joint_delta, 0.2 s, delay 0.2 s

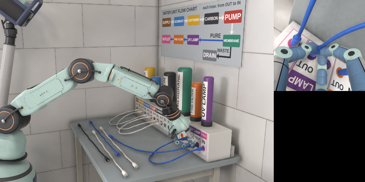R joints 28 41 62 21 40 -134, 661 -317 56, 48 -9 -87, -5 99 -13, 6, tips 0 -14 146, 5 7 142, -4 9 144. Torso joints 128. Base. Camera 4 -1270 523, 39 90 -20, 92 -39 0

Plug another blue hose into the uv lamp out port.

R495520461488515517530t500534475i470479468m533474462 B500500500
